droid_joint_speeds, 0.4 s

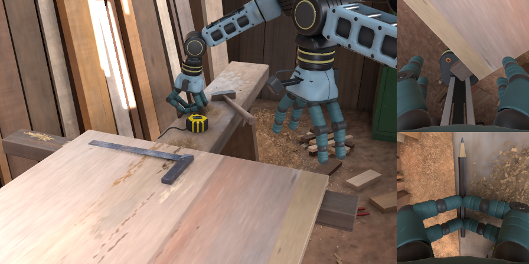R joints 7 78 -34 58 92 -53 -162, 346 -677 -6, 10 -10 -99, -70 70 -14, 0, tips 19 -8 108, 19 8 108, -19 8 108, -19 -8 109. L joints 81 13 -82 96 -98 97 -8, 410 -27 200, 0 0 -100, 0 -100 0, 112, tips 19 66 131, 19 -66 131, -19 -66 131, -19 66 131. Torso joints 629. Camera 926 580 570, -40 -81 -42, -90 44 0

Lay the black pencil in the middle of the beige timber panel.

[-0.03, 0.04, 0.00, 0.04, 0.03, 0.00, 0.02, 1.00, 0.000, 0.006, -0.005, 0.000, -0.009, -0.005, 0.000, -0.009, -0.006, 0.000, 0.009, -0.007, 0.00, 0.00, 0.00, 0.00, 0.00, 0.00, 0.00, 0.00, 0.000, 0.000, 0.000, 0.000, 0.000, 0.000, 0.000, 0.000, 0.000, 0.000, 0.000, 0.000, 0.000]
